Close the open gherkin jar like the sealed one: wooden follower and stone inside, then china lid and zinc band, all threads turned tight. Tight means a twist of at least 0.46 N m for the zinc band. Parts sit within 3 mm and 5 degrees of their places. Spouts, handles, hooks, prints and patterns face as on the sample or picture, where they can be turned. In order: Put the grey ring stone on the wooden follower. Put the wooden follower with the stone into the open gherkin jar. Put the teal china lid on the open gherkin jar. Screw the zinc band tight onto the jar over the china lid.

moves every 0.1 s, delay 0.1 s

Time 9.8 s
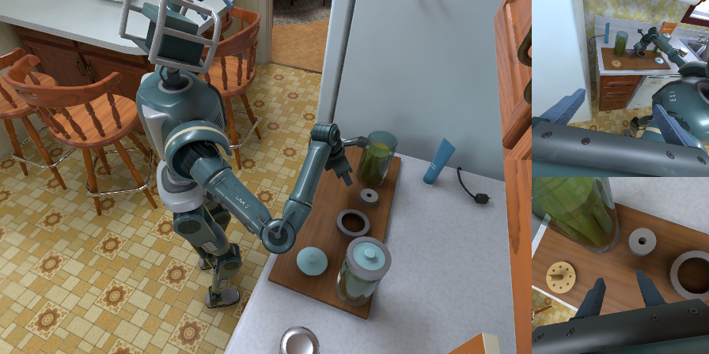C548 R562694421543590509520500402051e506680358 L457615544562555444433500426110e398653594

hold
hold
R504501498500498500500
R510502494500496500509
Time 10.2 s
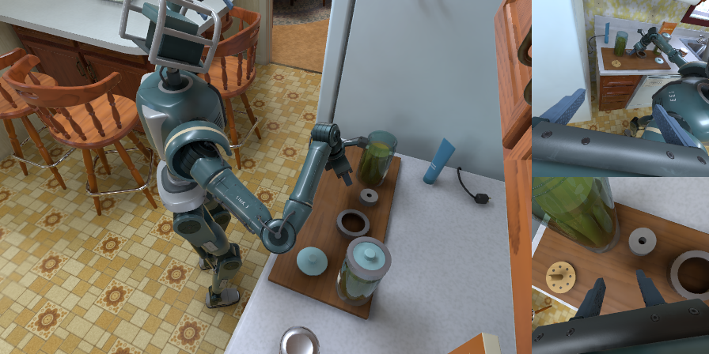C548 R562694421542590509520500402051e506680358 L457615544562555444433500426110e398653594

R520504488500494500500
R528506484500491500500
R531506482500489500500
R529506483500489499515
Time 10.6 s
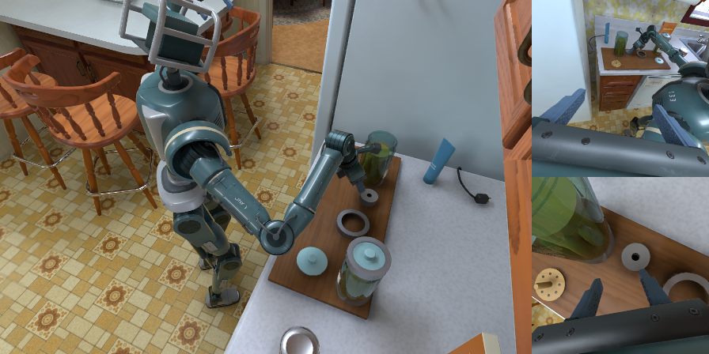C548 R572697415540590514532500405060e505679357 L457615544562555444433500426110e398653594

R522504487500492499500
R513502492500495499500
R506501497
hold
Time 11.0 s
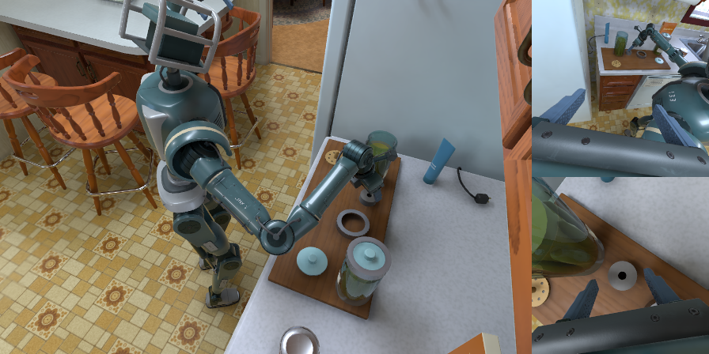C548 R580698410540590518542500409075e505679357 L457615544562555444433500426110e398653594

hold
R500500500
hold
R502503501
R504508502
R505516503
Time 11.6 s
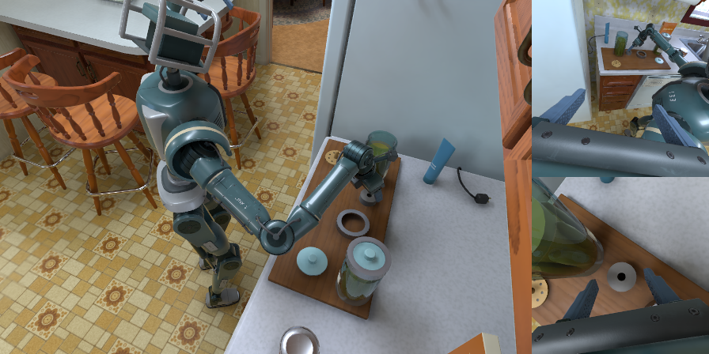C548 R580699410540590518541500409075e505679357 L457615544562555444433500426110e398653594

R505520503
R503517501
R501511500
R500505500
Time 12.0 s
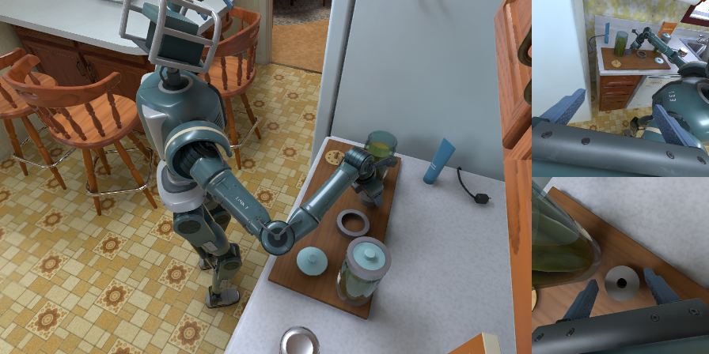C548 R582706411540590518542500409075e505682358 L458615544562555444433500426110e398653594

R500502500
hold
hold
R500500500501500500476
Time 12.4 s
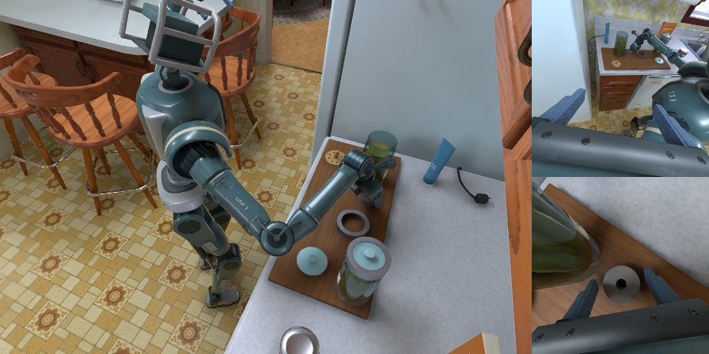C548 R582708411540590518541500409075e504682358 L457615544562555444433500426110e398653594

hold
hold
hold
hold
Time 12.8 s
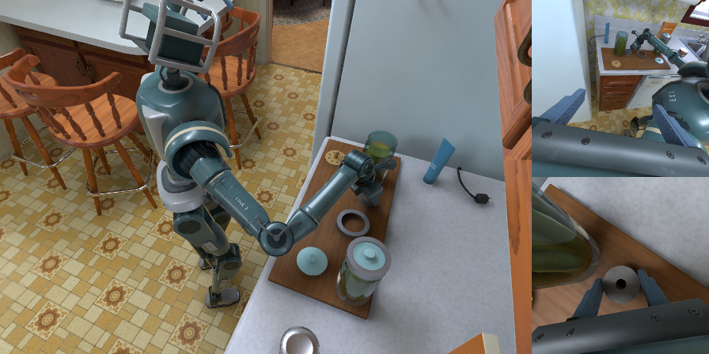C548 R582708411540590519542500409056e504682358 L457615544562555444433500426110e398653594

hold
R500499500
R500494500
R499488500
R497478500500501500500
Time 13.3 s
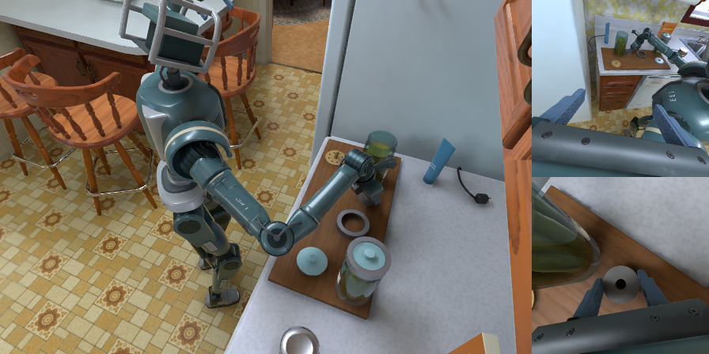C548 R582707411540590518541500409055e504682358 L458615544562555444433500426110e398653594

R492470501499502500500
R477475505499505501500
R462485509500509501500
R457494515500512501500
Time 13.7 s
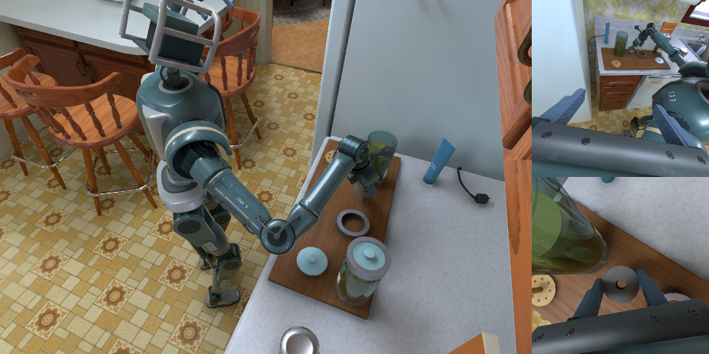C548 R575696413540590515536500407055e505678357 L458615544562555444433500426110e398653594

R459499522500514501500
R472501532500515501500
R486500540500516501500e527501530
R501500543500516500500e532489536
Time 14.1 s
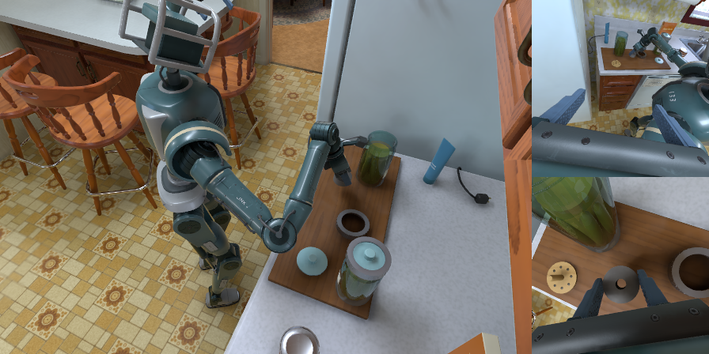C548 R561695424542590507515500401055e506680359 L457615544562555444433500426110e398653594

R511500542500514500500e530483536
R516500536500511500500e525481533
R517499529500508499500e518481527 Le500500500
R513499520500505499500e512486520
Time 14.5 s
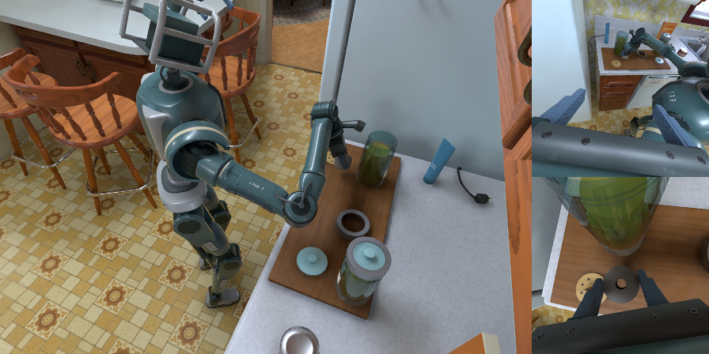C548 R564695440542591498497499400055e519673375 L458615544562555444433500426110e397653594

R508500513500503499500e506491511
R504500506 Le501500500
hold
hold
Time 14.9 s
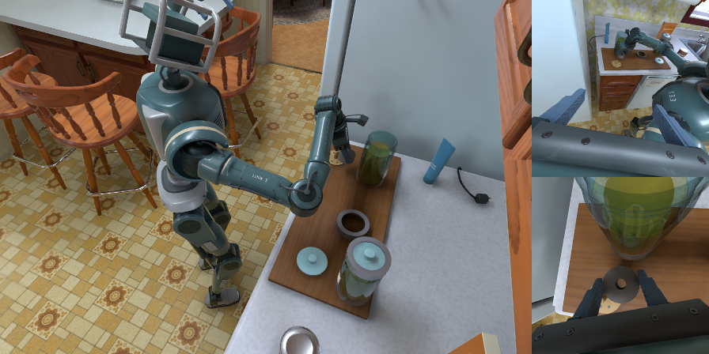C548 R569695446543590495491499400055e523669381 L458615544562555444433500426110e399653594

hold
R497500506
R494500513
R491500520e506492513
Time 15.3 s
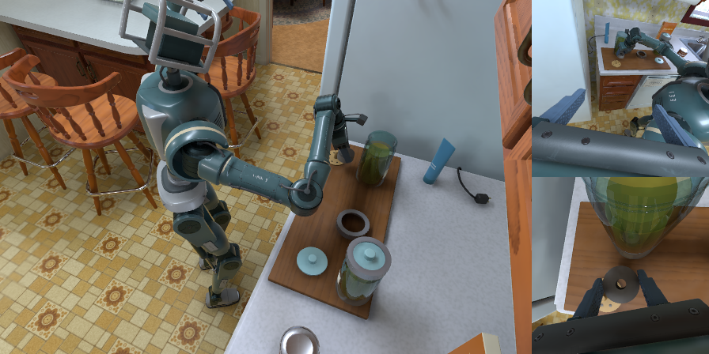C548 R568695448543590496491499400055e523669381 L458615544562555444433500426110e398653594

R490500524e507489515
R491500521e506493515 Le500500500
R493500516e504494511
R497502508e502493505
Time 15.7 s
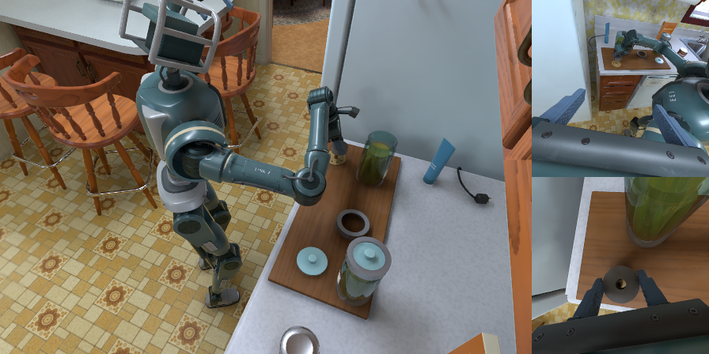C548 R564695457544590495491499400055e526666388 L457615544562555444433500426110e397653594

R499506502e500495499
R500507500e499499498
R500508500 Le499500500
R500512500
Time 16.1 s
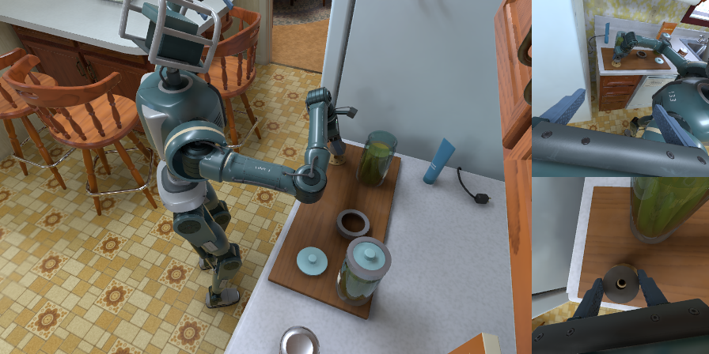C548 R563697458544590496491499400055e526664389 L457615544562555444433500426110e399654594

R499514499
R499514500
R500513500
R500510500
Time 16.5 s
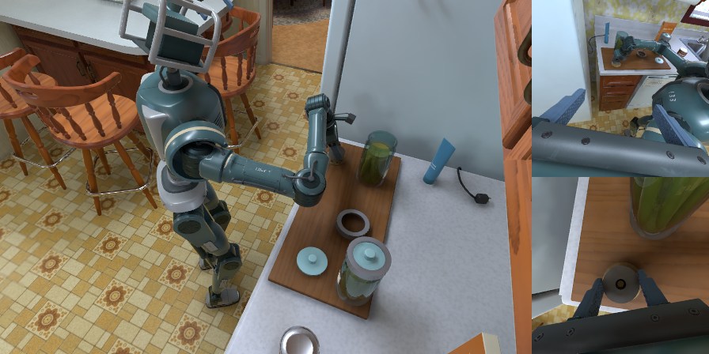C548 R563703458544590495491499400055e526667388 L457615544562555444433500426110e398653594

R500507500
hold
R500501500
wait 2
R500501500500500500510
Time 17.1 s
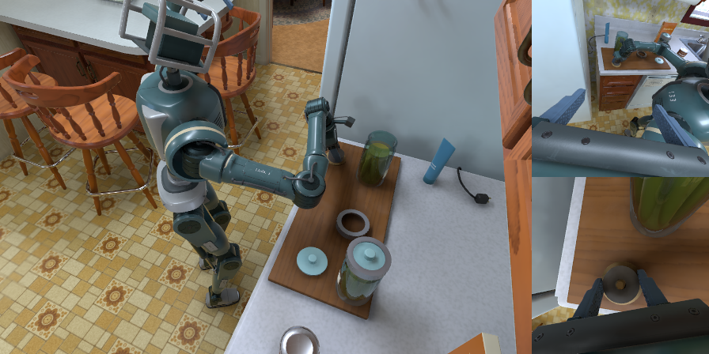C548 R563706458544590496491499400055e525669388 L457615544562555444433500426110e398653594

R500501500500500500507
hold
hold
R500498500
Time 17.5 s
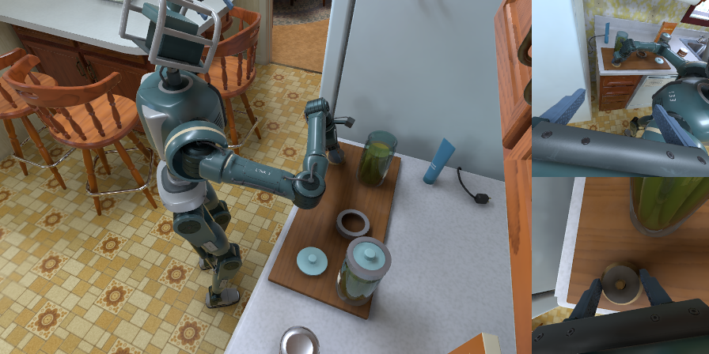C548 R563706458544590496491499400062e525669388 L457615544562555444433500426110e398653594

R500494500
R500492500
R500492500
R500494500
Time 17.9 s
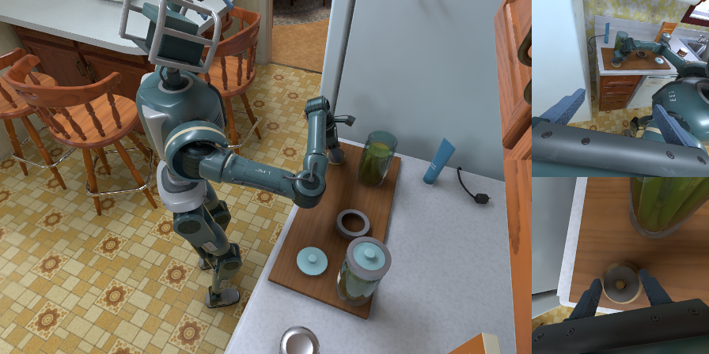C548 R563704458544590496491499400062e525668388 L457615544562555444433500426110e398653594

hold
hold
hold
R500500500501500500460
R500500500501500500460
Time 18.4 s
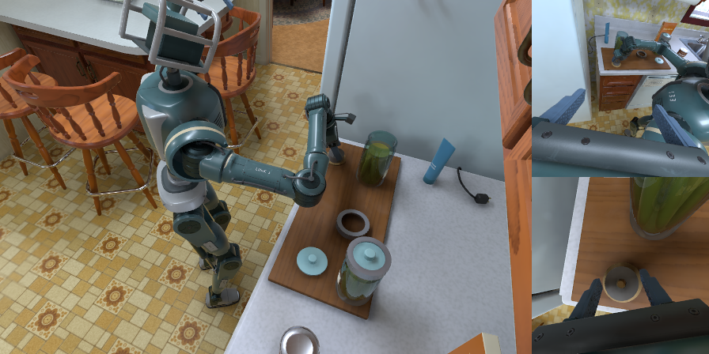C548 R563702458544590496491499400062e525667388 L457615544562555444433500426110e398653594

R500500500500500500460
R500500500500500500460
R500500500500500500467
hold
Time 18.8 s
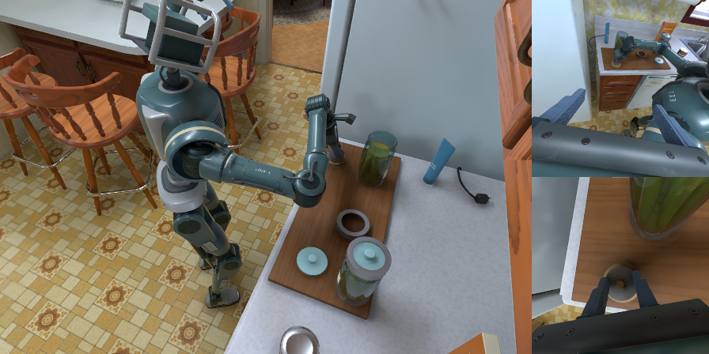C548 R563702458544590496491500400034e525667388 L457615544562555444433500426110e398653594

hold
hold
hold
hold
R500497500500500500497
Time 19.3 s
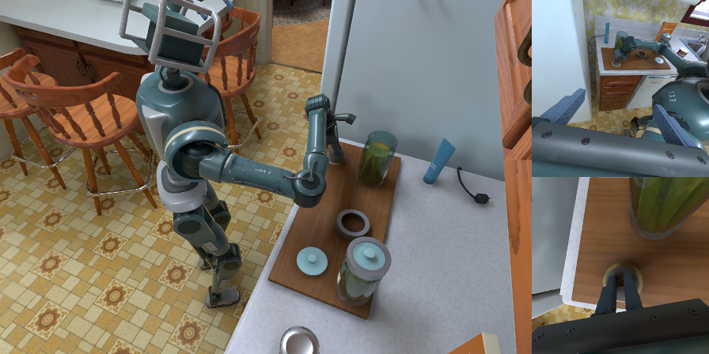C548 R563702458544590496491500400013e525667388 L457615544562555444433500426110e398653594

R500492500
R499481501
R499470502500499500500
R498460503500497500500e502473504
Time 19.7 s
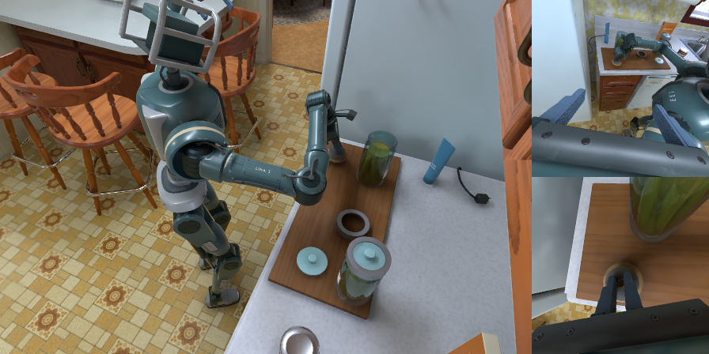C548 R563697458544590496492500400013e526665388 L458615544562555444433500426110e398653594

R497453504500496500500e501462503
R497449503499495500500e498458502
R497449502499494501500e496458501 Le498499499
R501449500500493501500e493461499
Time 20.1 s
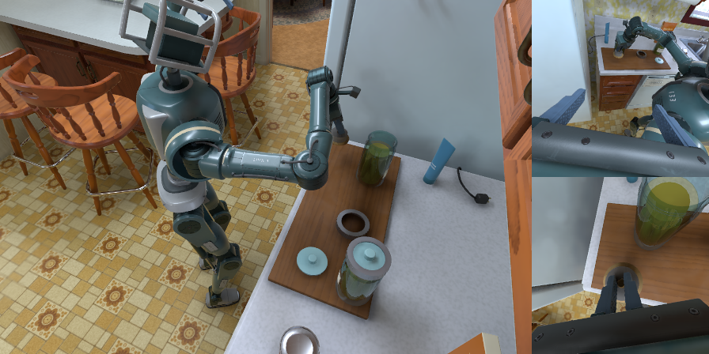C548 R562676460544590499499500400013e526651389 L458615544562555444433499426110e397653594

R506450496500492500500e493469498
R513456489500491500500e491473493 Le500500500
R521464481500490500500e490481488
R528475474500490499500 Le497499499
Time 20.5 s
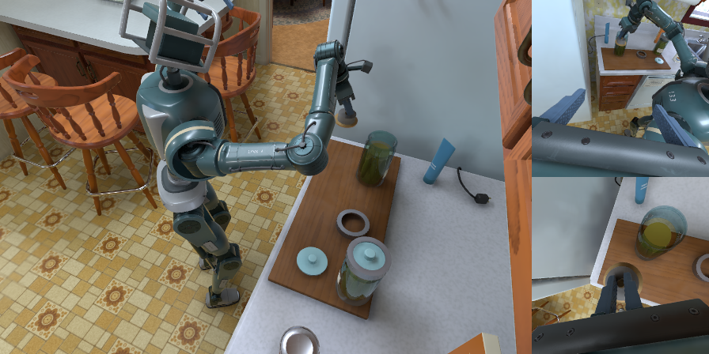C548 R566656457542590505511500401013e523636388 L458615544562555444433500426110e399653594

R532488470500490499500
R533500471500492500500
R529507474500494500500
R522507479500496499500
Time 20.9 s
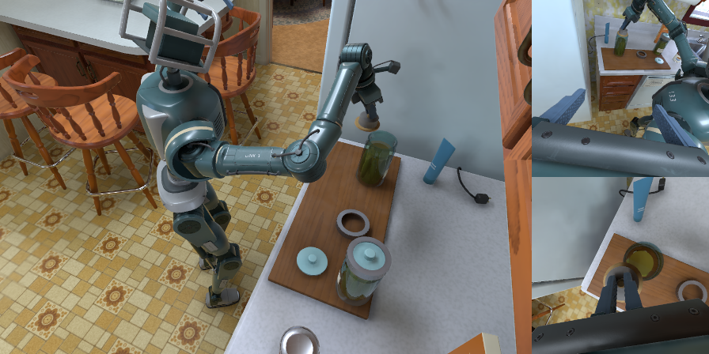C548 R579652444541590511525500403013e520636382 L458615544562555444433500426110e398653594

R515506486500497499500
R508504492
R503502497
hold
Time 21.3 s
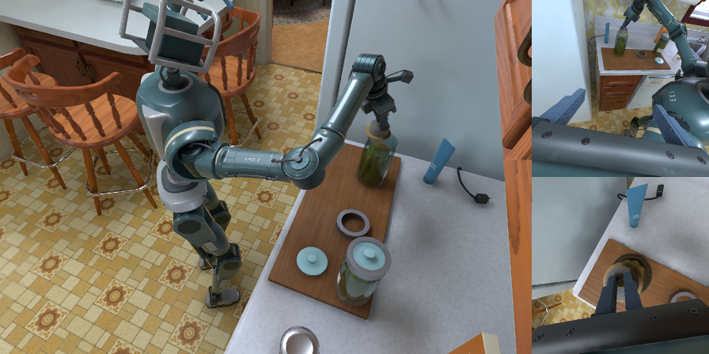C548 R585654438542590512528500404013e520638380 L458615544562555444433500426110e398653594

hold
R503500497
R507501493
R509501491
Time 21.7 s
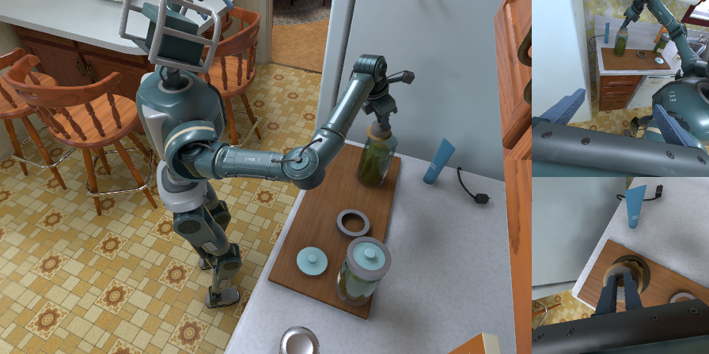C548 R586654437542590512528500404013e520639379 L457615544562555444433500426110e398653594

R509502492
R505504496
R501506499
R500508500
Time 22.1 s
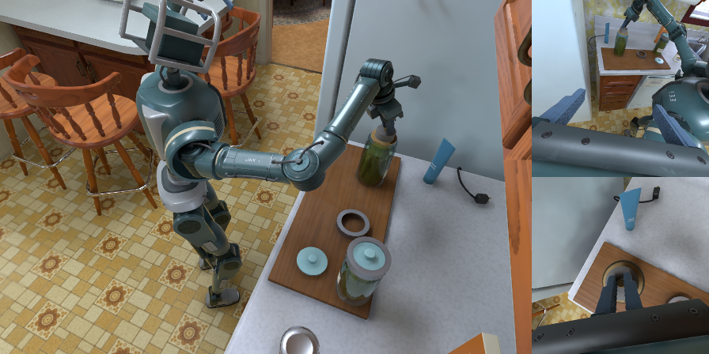C548 R589656435542590512528500404013e520639379 L458615544562555444433500426110e398653594

R500509500
R500513500
R499517500
R499518500
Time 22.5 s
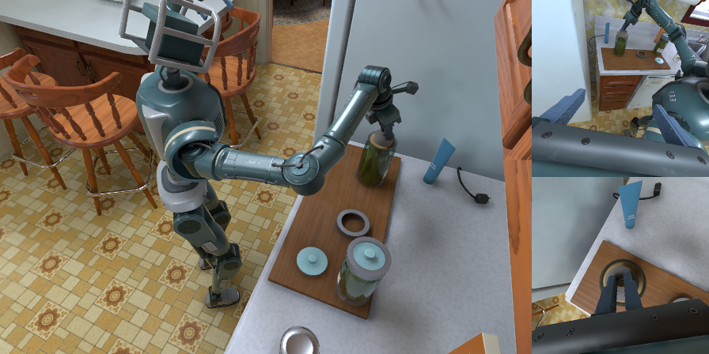C548 R589661435542590512528500404013e520642378 L457615544562555444433500426110e398653594

R500517500
R500513500
R500508500
R499504500
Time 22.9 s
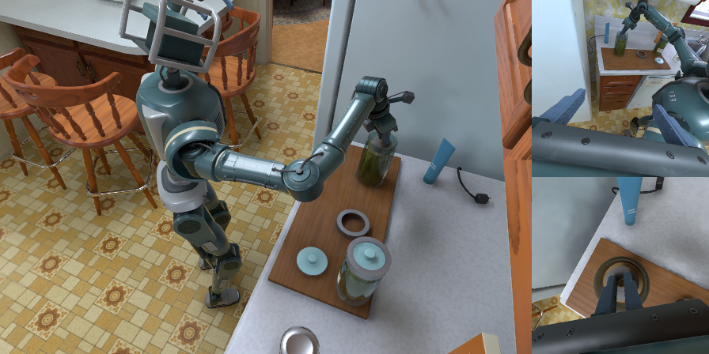C548 R589668435542590512528500404013e520645376 L458615544562555444433500426110e398653594

hold
R500500500
hold
R500500500500500500509
hold
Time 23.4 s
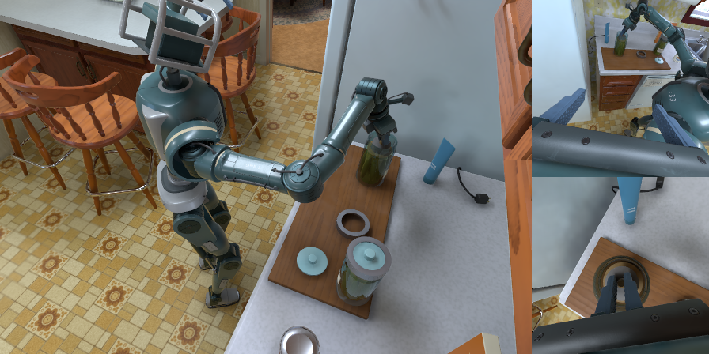C548 R589668435542590512528500404013e520646375 L457615544562555444433500426110e398653594

hold
hold
R500499500
R500495500
R500488499
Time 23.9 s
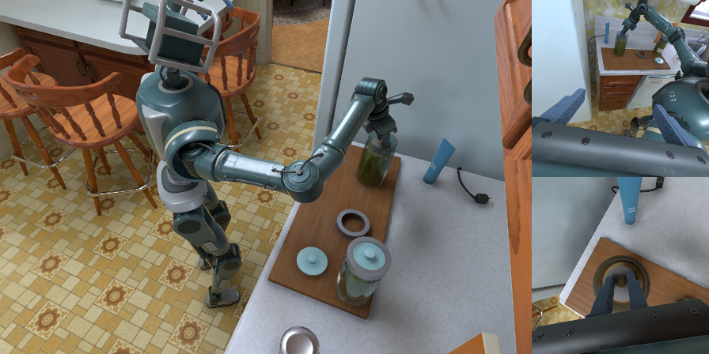C548 R589668435542590512528500404022e520645375 L457615544562555444433500426110e398653594

R497478495500502500500
R491472489500505500500
R481480477499509501500
R473494464498514501500
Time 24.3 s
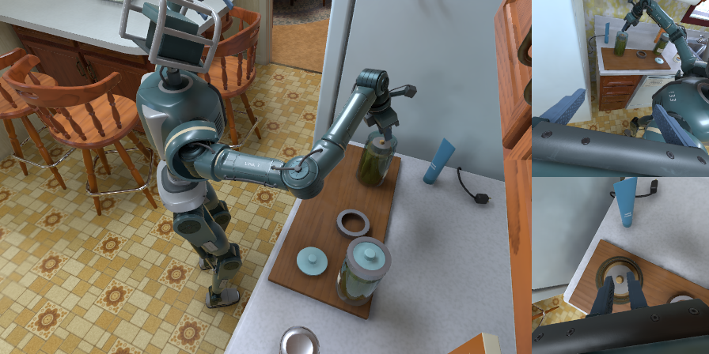C548 R587660432542590511525500403022e519642375 L458615544562555444433500426110e398653594

R469507458498517501500
R469514458498517501500
R469518459498517500500
R469521460498517499500e473509469
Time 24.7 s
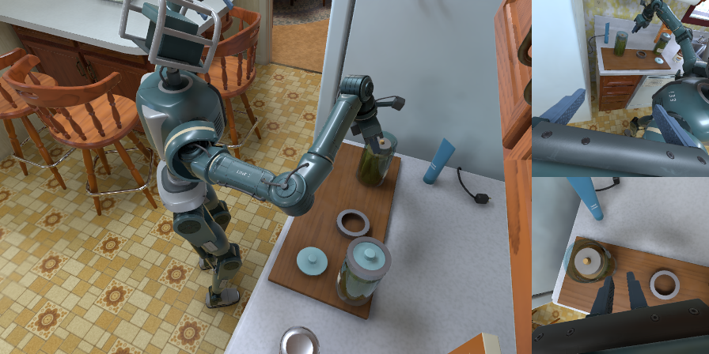C548 R575661416543590498502497400022e511644362 L457615544562555444433500426110e398653594

R470522460498517499500
R470522461498517499507
R470523462498517498500
R471523462498517497510
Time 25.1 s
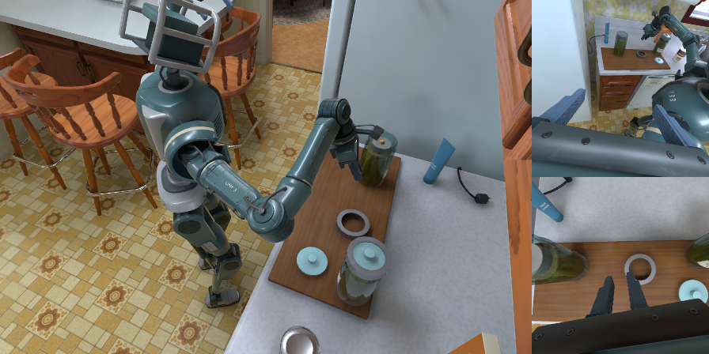C548 R561670398543589485476495403023e499649349 L457615544562555444433500426110e397653594

R471524461498516497500
R471524462498516497500
R471524462498516496500
R471523463498516495507
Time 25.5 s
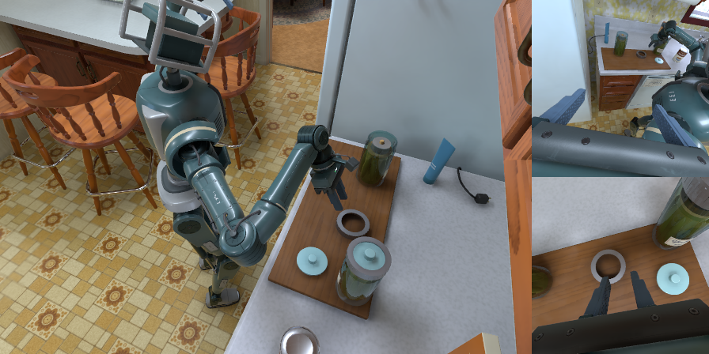C548 R548681381542586472452494412033e483655339 L457615544562555444433500426110e397653594

R471523463498516494500
R473523465498514494500
R478519471498512495500e463509494
R483515478499509496500 Le503501501
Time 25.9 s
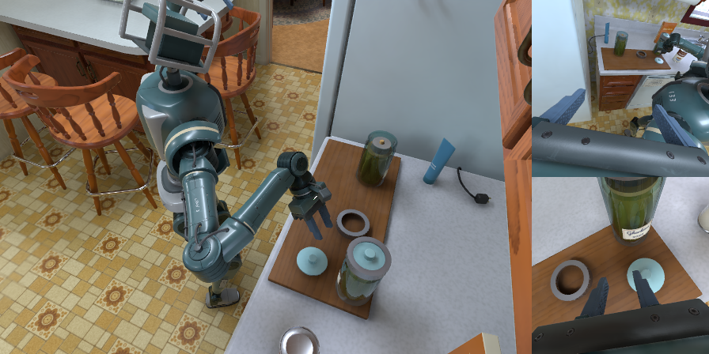C548 R537690367541582461435497424040e463660333 L457615544562555444433500426110e397653594

R487511483499507497500
R489509487499506498500
R494505492
hold
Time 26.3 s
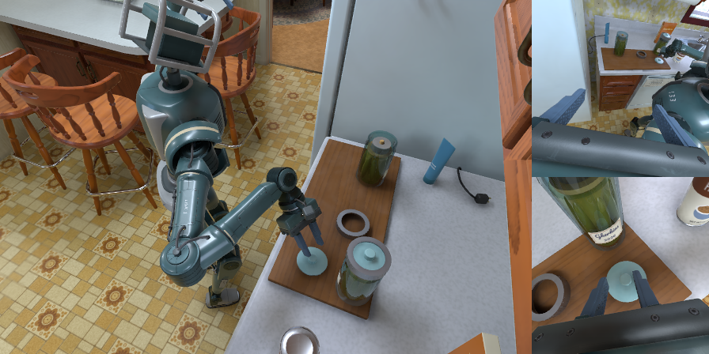C548 R530696357540579453425499434040e452662332 L458615544562555444433500426110e398653594

hold
hold
hold
R501504499
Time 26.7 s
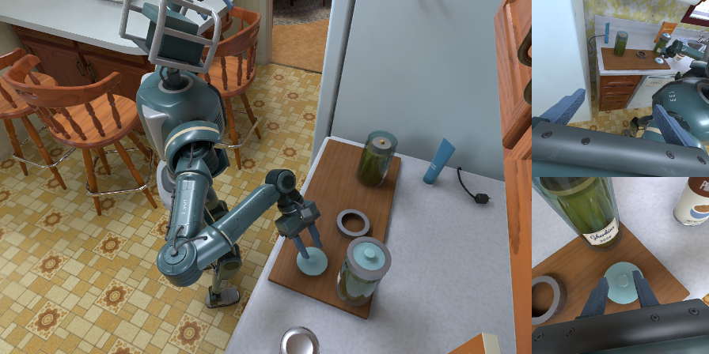C548 R529697356540578453424500435040e451662332 L458615544562555444433500426110e398653594

R503509497
R504515496
R504519496
R502517498
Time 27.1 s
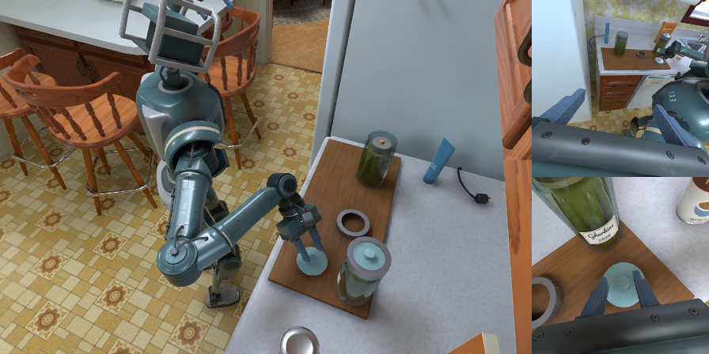C548 R530700355540578453424499435040e451661332 L457615544562555444433500426110e398653594

R501512499
R500506500
hold
hold
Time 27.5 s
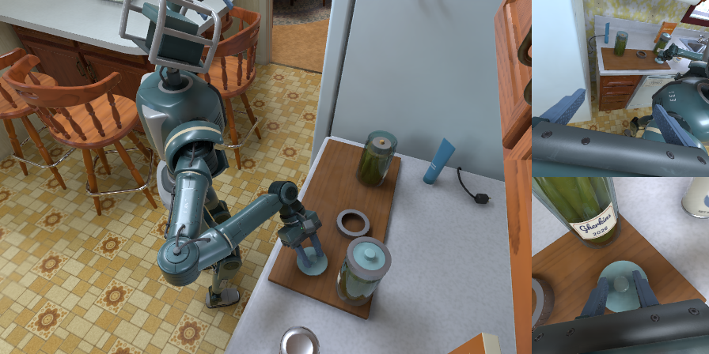C548 R531706354540578452424499435040e451661332 L457615544562555444433500426110e398653594

hold
R500500500500500500478
hold
hold
hold
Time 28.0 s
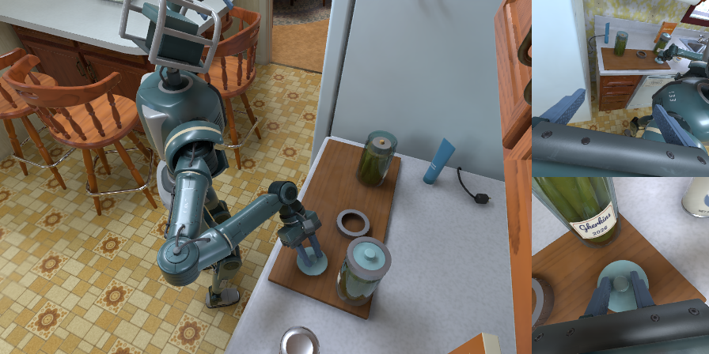C548 R531706354540578452424499435029e451661332 L457615544562555444433500426110e398653594

hold
hold
R500497500
R500491500
R502482503500499500500
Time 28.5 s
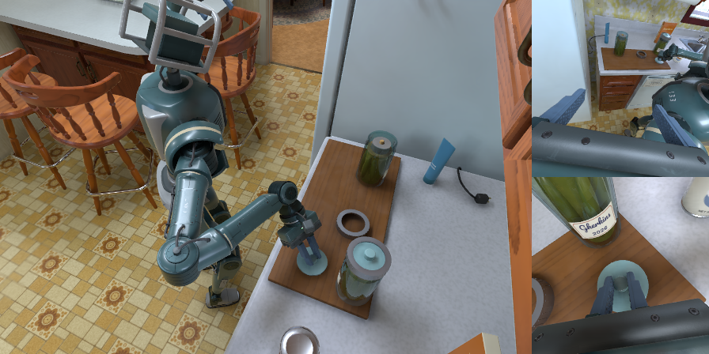C548 R531706354540578452424499435022e451661332 L457615544562555444433500426110e398653594

R506473508501497501500
R512467516501493502500
R519466525502488503500
R524467532502485504500
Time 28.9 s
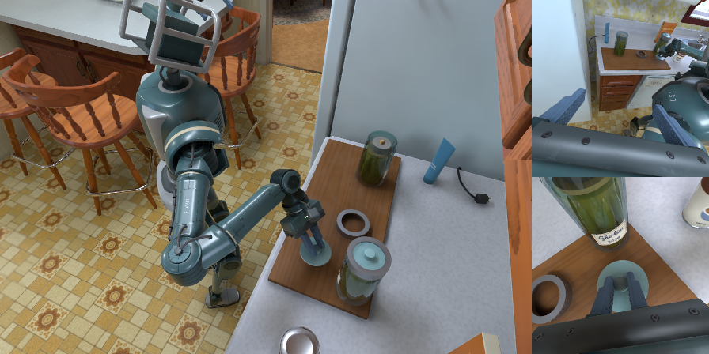C548 R533695358541580456428499431022e456661332 L457615544562555444433500426110e398653594

R526468535502484504500
R527469536502484503500
R527470536502484502500
R527471536502483502500
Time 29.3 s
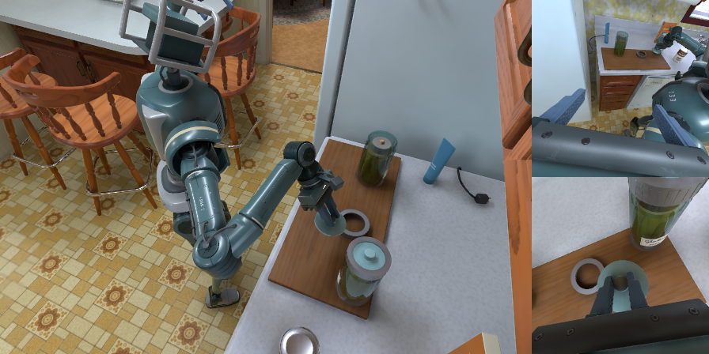C548 R545680373545584469446498416022e474658335 L457615544562555444433500426110e398653594

R527472537502483501500
R527473538501483500500e532485517
R527474538501482499500
R528476538501482499500
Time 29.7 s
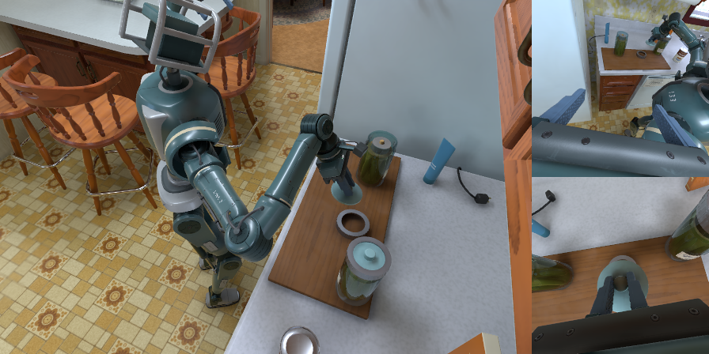C548 R556668389549585484470499405022e490652342 L457615544562555444433500426110e398653594

R528479538501482499500
R528482538501482497500
R528484538501483496500
R527488538501483496500
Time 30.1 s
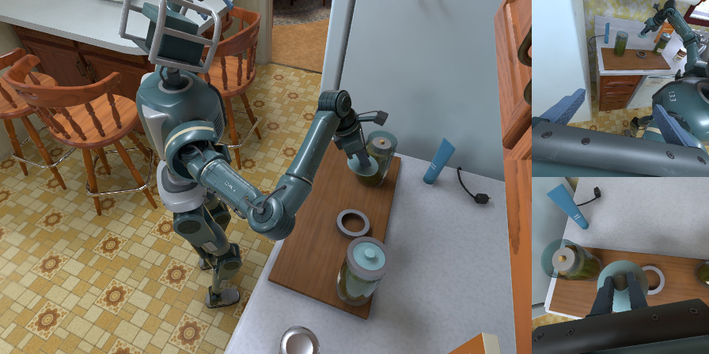C548 R569658406554584499497501400022e502647352 L458615544562555444433500426110e398653594

R527493538501483496500e517493520
R526499536500484495500 Le498499499
R522504531500486495500
R517508524500490496500
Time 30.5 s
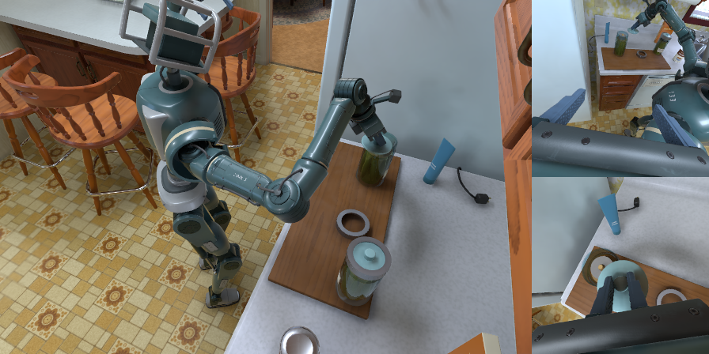C548 R580655423557581514522501403022e510644361 L457615544562555444433499426110e397653594

R511507515501494497500
R505504507501497498500
R502501502500498499500
hold
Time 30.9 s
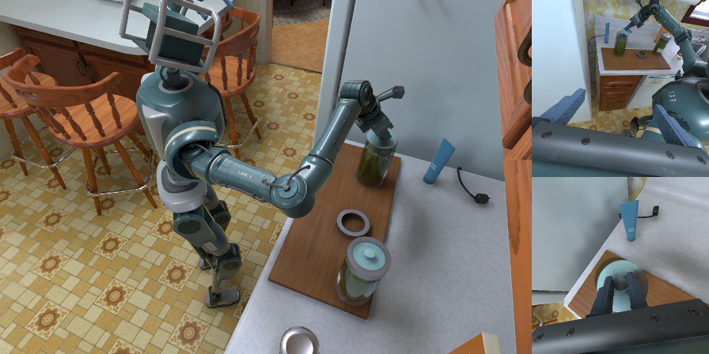C548 R586658430559578520533500406022e513645364 L457615544562555444433500426110e398653594

hold
hold
R503501504
R506502508
